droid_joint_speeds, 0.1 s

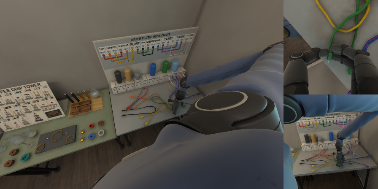R joints 41 89 -89 119 -49 -22 164, 335 -597 22, -4 -2 -100, 61 -79 -1, 5, tips 0 -16 159, 15 9 160, -15 13 161. Torso joints 874. Base. Head -34 52. Camera 116 -54 903, 51 -35 -79, -57 -82 0

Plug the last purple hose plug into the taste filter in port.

[0.00, 0.00, 0.00, -0.01, 0.00, 0.00, 0.00, 1.00, 0.000, 0.000, 0.000, 0.000, 0.000, 0.000, 0.000, 0.000, 0.000, -0.001, 0.000, 0.000, 0.00, 0.00, 0.00]
